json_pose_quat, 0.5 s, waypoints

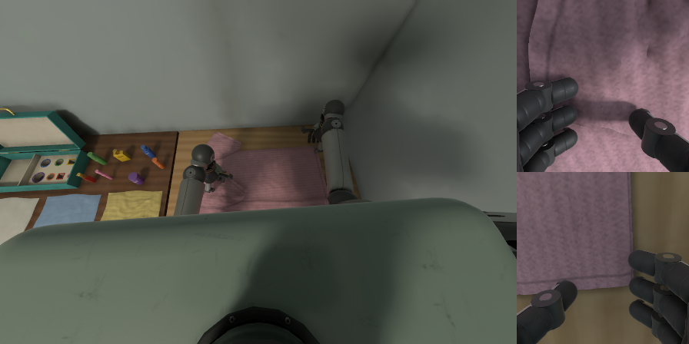R 560 -318 61, -1 0 -100, 100 -2 -1, 41, tips 0 -30 145, 23 28 146, 0 29 147, -23 28 147. L 403 176 28, -9 4 -99, -90 42 10, 40, tips 0 30 145, 23 -28 147, 0 -28 146, -23 -27 146. Base. Head -4 66. Camera 113 -5 788, 40 -3 -91, -7 -100 0
{"right": {"position": [0.560, -0.318, 0.061], "rotation": [0.003, -0.714, -0.700, 0.004], "gripper": 0.041, "thumb": [0.000, -0.030, 0.145], "index": [0.023, 0.028, 0.146], "middle": [0.000, 0.029, 0.147], "ring": [-0.023, 0.028, 0.147]}, "left": {"position": [0.403, 0.176, 0.028], "rotation": [0.029, 0.537, -0.842, -0.041], "gripper": 0.040, "thumb": [0.000, 0.030, 0.145], "index": [0.023, -0.028, 0.147], "middle": [0.000, -0.028, 0.146], "ring": [-0.023, -0.027, 0.146]}, "base": [0.000, 0.000, 0.000], "head": [-0.070, 1.151]}

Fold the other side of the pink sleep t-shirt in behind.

{"right": {"position": [0.560, -0.317, 0.052], "gripper": 0.040, "middle": [0.000, 0.028, 0.147]}, "left": {"position": [0.453, 0.156, 0.027], "gripper": 0.041, "index": [0.023, -0.028, 0.146], "middle": [0.000, -0.028, 0.147], "ring": [-0.023, -0.028, 0.146]}, "head": [-0.073, 1.150]}
